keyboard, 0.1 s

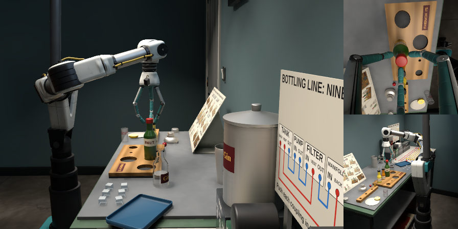R -95 280 1301, -2 100 1, -83 -2 55, 43, tips 0 -27 199, 25 14 199, -24 14 199. Base. Camera 481, 0 19 98, 100 2 0

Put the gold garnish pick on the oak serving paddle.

> r10
